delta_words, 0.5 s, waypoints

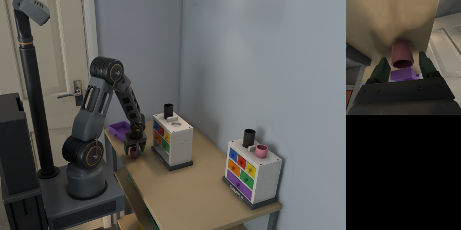R -173 826 1364, -15 93 32, -91 0 -41, 69. Base. Camera 870, 1 42 91, 100 -2 0

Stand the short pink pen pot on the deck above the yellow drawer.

R right 1 down 11 near 1 tipaway 0 close 10 B500500500
